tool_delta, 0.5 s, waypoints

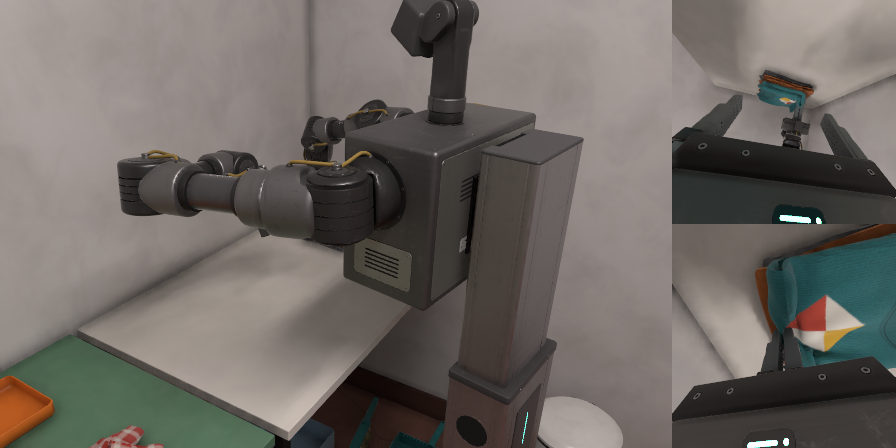R -61 690 1668, -6 100 3, 85 7 -52, 4. L -111 565 1327, 32 67 67, -90 0 43, 110. Base. Camera 764, 0 40 92, 100 -1 0

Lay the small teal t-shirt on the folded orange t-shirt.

R500492502505501500522 L500500500 B500500500
